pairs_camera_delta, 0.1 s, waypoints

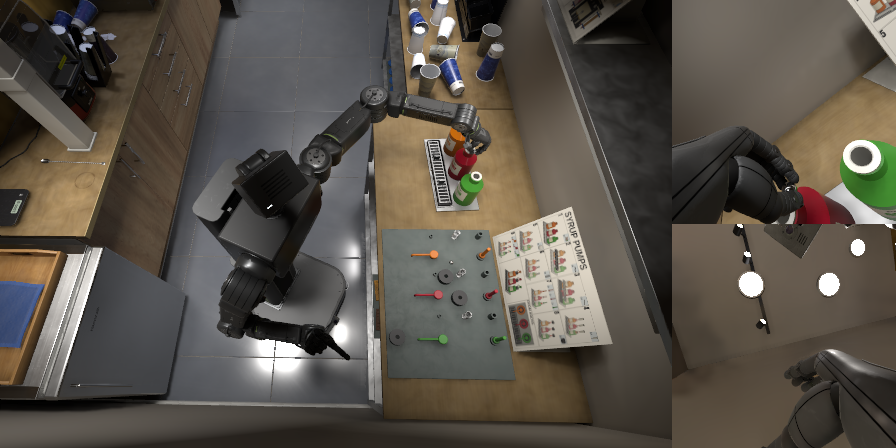R 1 307 852, 65 21 -73, -52 -58 -63, 81, tips 13 -10 103, 18 89 104, 3 90 105, -11 90 102, -24 88 86. L 508 -265 1277, 1 42 91, -99 10 -3, 8, tips 13 -28 105, 20 -46 105, 5 -50 106, -8 -36 47, -18 -35 43. Base. Camera 1275, -1 -42 -91

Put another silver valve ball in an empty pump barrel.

R: position x=+0 y=+1 z=+0 rotation rx=+0.2 ry=-0.6 rz=-0.2 thumb thumb_x=+0 thumb_y=+0 thumb_z=+0 index index_x=+0 index_y=+0 index_z=+0 middle middle_x=+0 middle_y=+0 middle_z=+0 ring ring_x=+0 ring_y=+0 ring_z=+0 little little_x=+0 little_y=+0 little_z=+0 | L: position x=+7 y=-32 z=+26 rotation rx=-0.7 ry=+0.0 rz=+0.0 grip=-8 thumb thumb_x=+1 thumb_y=-12 thumb_z=-4 index index_x=-1 index_y=+5 index_z=-2 middle middle_x=+0 middle_y=+7 middle_z=-3 ring ring_x=+1 ring_y=+1 ring_z=+1 little little_x=+1 little_y=+2 little_z=+1
